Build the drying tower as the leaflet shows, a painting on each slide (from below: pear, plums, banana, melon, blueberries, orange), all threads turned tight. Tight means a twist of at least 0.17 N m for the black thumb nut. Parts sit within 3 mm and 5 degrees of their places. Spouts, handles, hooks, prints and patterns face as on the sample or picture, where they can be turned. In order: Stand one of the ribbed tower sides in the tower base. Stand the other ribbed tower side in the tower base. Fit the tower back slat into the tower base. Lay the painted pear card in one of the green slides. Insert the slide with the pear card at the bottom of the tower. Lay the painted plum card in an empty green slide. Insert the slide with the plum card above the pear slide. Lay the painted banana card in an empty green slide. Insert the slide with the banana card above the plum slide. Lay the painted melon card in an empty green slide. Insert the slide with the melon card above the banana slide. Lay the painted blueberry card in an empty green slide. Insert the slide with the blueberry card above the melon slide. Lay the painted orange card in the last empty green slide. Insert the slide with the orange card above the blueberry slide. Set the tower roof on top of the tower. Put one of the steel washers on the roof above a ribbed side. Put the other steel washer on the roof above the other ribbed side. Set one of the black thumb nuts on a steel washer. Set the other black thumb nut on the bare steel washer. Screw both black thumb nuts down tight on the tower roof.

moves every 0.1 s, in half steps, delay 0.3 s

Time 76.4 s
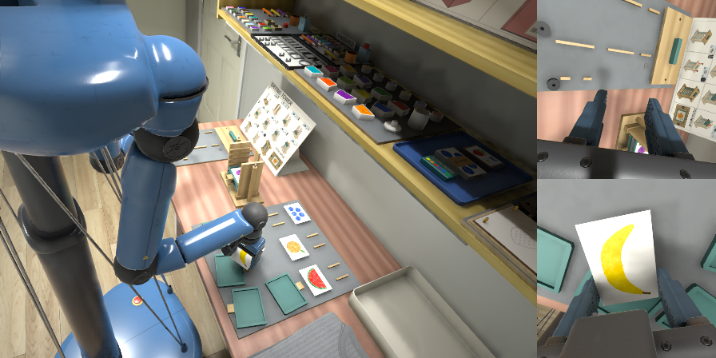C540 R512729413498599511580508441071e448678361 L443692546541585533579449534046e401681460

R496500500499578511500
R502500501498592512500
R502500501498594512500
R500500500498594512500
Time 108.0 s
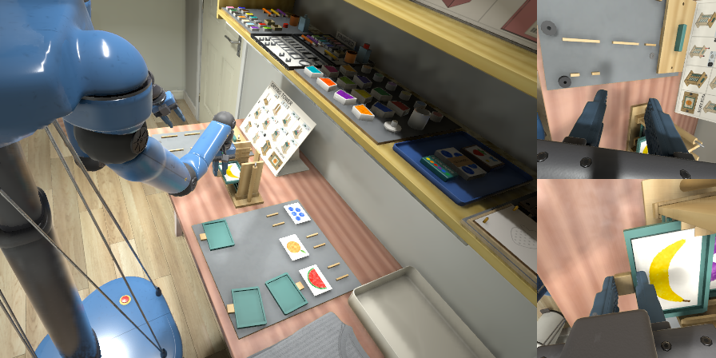C540 R492717502500600500592500540025e466659426 L440692542544585529582449525046e389681460

hold
hold
hold
R502502501
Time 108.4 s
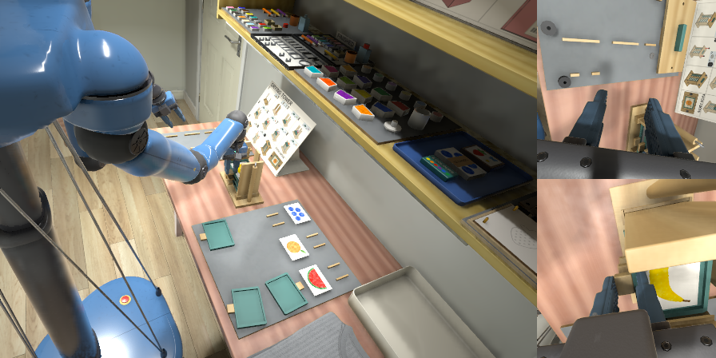C540 R499716505500600501592500540025e470655430 L440692542544585529582449525046e389681460

R504504502500500500510
R504502502500500500506
hold
hold
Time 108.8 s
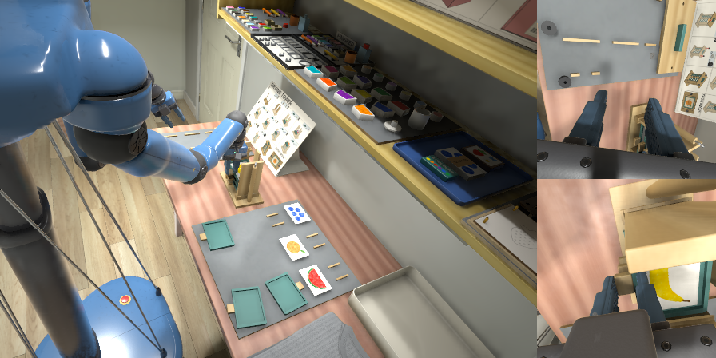C540 R499717505500600501592500540025e470654430 L440692542544585529582449525046e389681460

hold
R498498499500500500503
R496496498
R498500499
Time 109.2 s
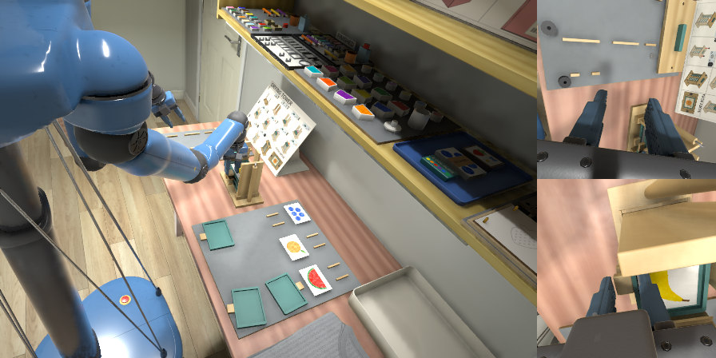C540 R499717505500600501592499540031e471654430 L440692542544585529582449525046e389681460

R500506500
R503506499
R503502499
R504502500
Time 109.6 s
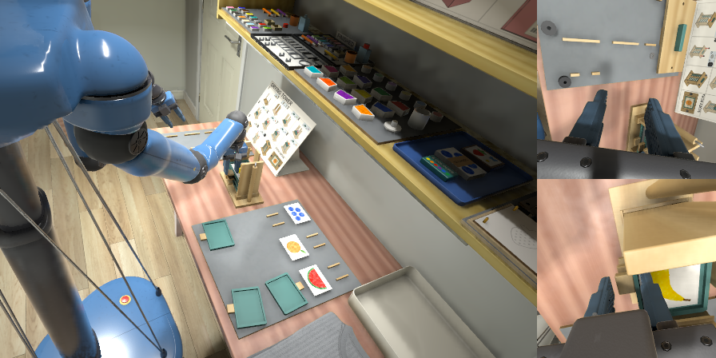C540 R499717505500600501592500540034e470654430 L440692542544585529582449525046e389681460

R504500500
R502490501
R494478498
R467478481
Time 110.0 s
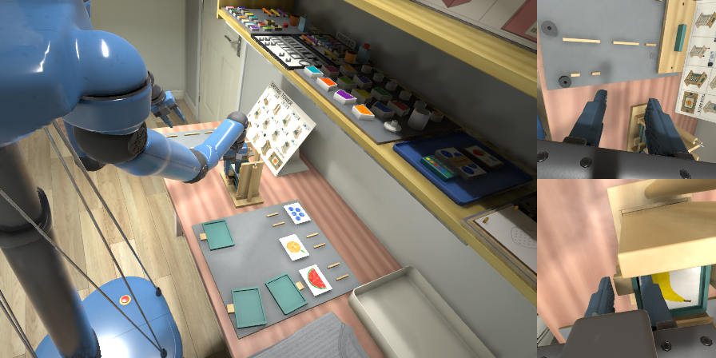C540 R500717505500600501592499540034e471654431 L440692542544585529582449525046e389681460

R443486460
R462486436
R499482417500498500500
R527482405
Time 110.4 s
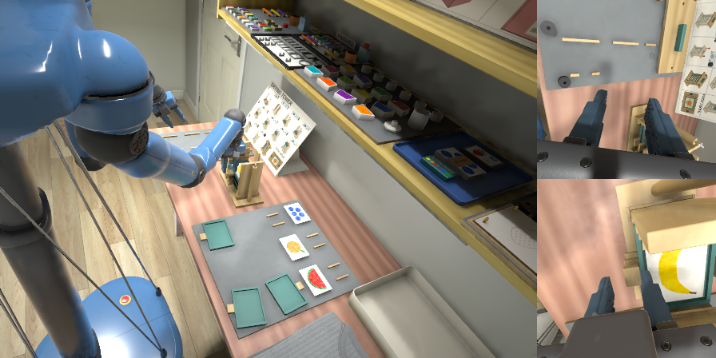C540 R494714501500600501592499540034e467660425 L440692542544585528582449525046e389681460

R542486403499498502540
R552492405499498502540
R559498412498498499540
R566508417498498499540
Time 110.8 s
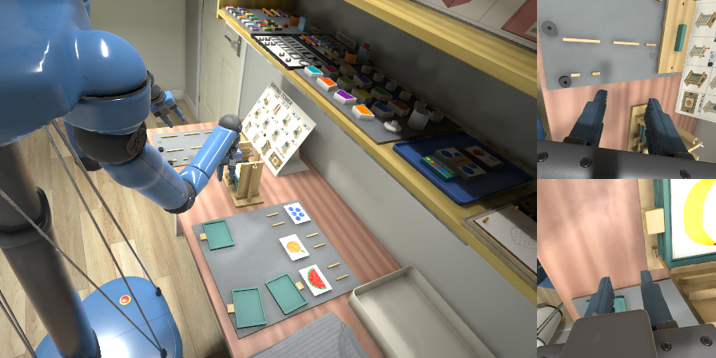C540 R497710481500600501591499541034e465670410 L440692542544585528582449525046e389681460

R573516420498498499540
R578520425498500499530
R581522428
R581522428500498500500
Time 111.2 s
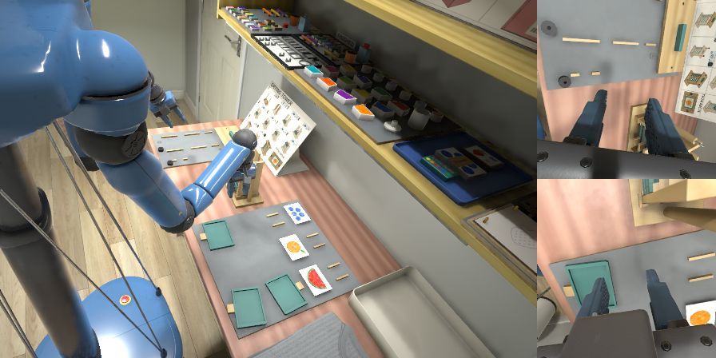C540 R514712461500600501591500542068e468674399 L440692542545585529582449525046e389681460

R579522427
R579522427
R581520428
R581520428
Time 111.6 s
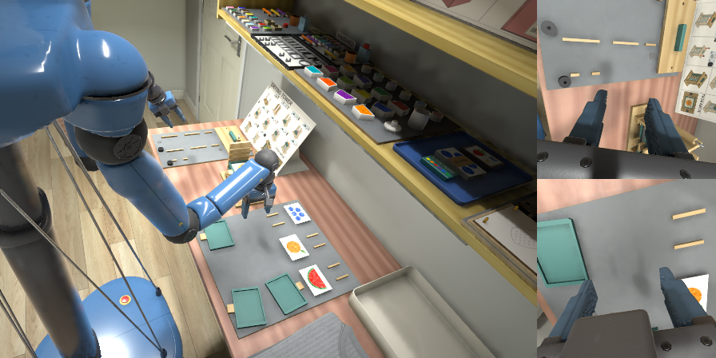C540 R531717445500600501590500543077e472675393 L440692542544585529582449525046e389681460

R581520428498498499500
R581520428
R581520428
R581520428
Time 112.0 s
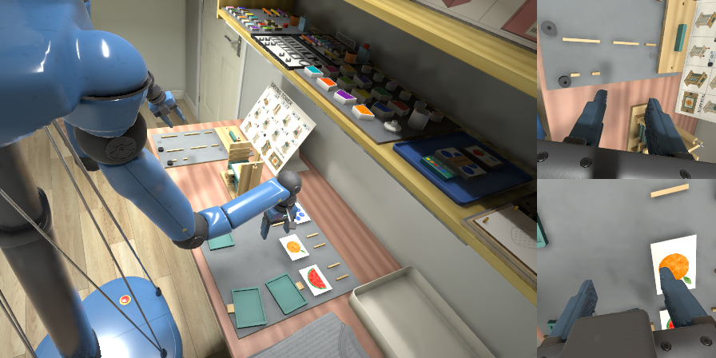C540 R547721431499600501590500544077e480673389 L440692542544585529582449525046e389681460

R581518428499498497500
R580518430
R579518432
R572516437
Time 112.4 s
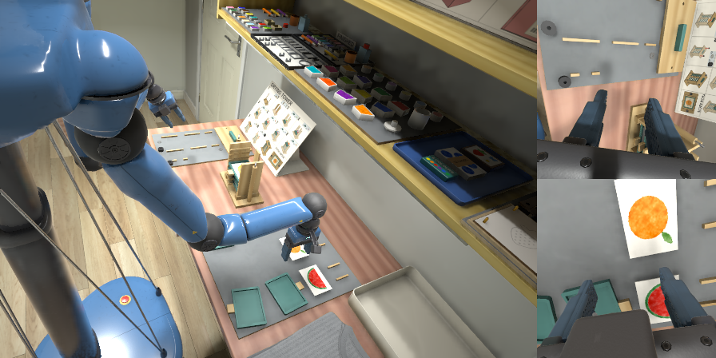C540 R565726414500600500590500545077e491669386 L440692542544585529582449525046e389681460

R560512447500498500500
R533506468
R510500491
hold
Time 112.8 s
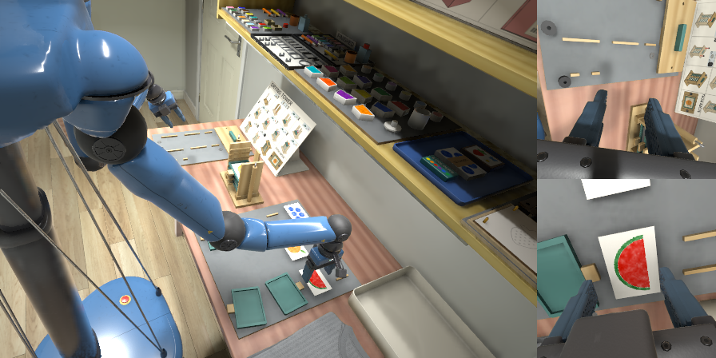C540 R581730400499600500589500545077e504661383 L440692542544585529582449525046e389681460

R499498502
R500504500
R502522501
R501538503
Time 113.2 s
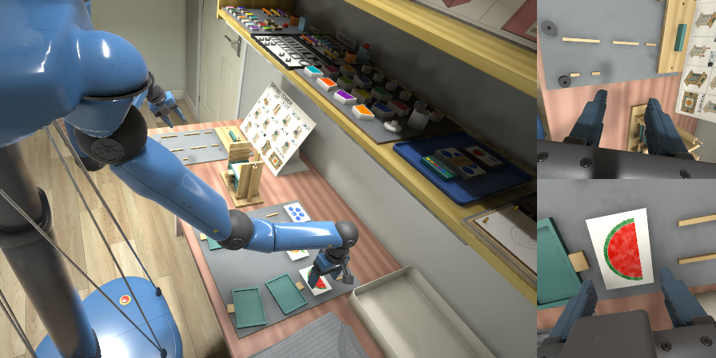C540 R582730399500600500589500546077e505660382 L440692542544585529582449525046e389681460

R501538503
R500526500
R498512499499500497500
hold
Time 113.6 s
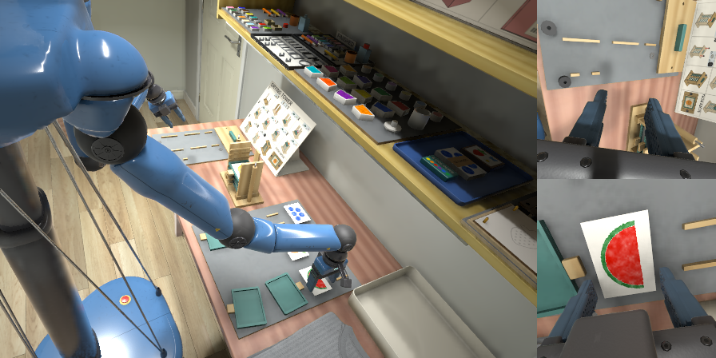C540 R583737399500600500589500546077e507658383 L440692542544585529582449525046e389681460

hold
R500498500500500500497
R500500500500500500496
hold
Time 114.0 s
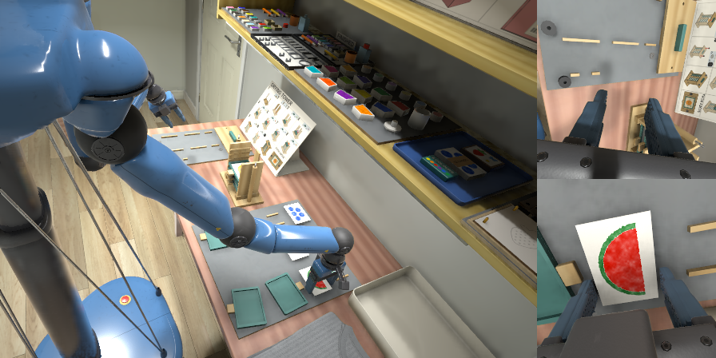C540 R582738399501600500589500546077e507658383 L440692542544585529582449525046e389681460

hold
R500500500500500500497
hold
R500498500
hold
